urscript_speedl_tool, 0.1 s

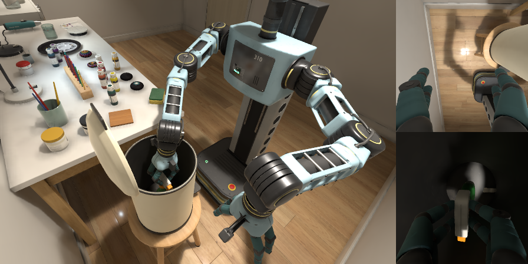R -87 654 412, -14 99 -10, 78 17 61, 18, tips 19 -17 130, 19 18 131, -19 17 131, -19 -17 130. L 138 493 175, 0 100 0, -63 0 78, 112, tips 19 66 131, 19 -66 131, -19 -66 131, -19 66 131. Camera 1360, 5 70 71, 100 -7 0

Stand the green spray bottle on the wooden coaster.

speedl(in_tool([0.001, -0.021, -0.119, 0.00, 0.00, 0.00]), a=5) # right
rq_move(247) # right
set_thumb([0.000, 0.000, 0.000]) # right
set_index([0.000, 0.000, 0.000]) # right
set_middle([0.000, 0.000, 0.000]) # right
set_ring([0.000, 0.000, 0.000]) # right
speedl(in_tool([0.000, 0.000, 0.000, 0.00, 0.00, 0.00]), a=5) # left
rq_move(0) # left
set_thumb([0.000, 0.000, 0.000]) # left
set_index([0.000, 0.000, 0.000]) # left
set_middle([0.000, 0.000, 0.000]) # left
set_ring([0.000, 0.000, 0.000]) # left
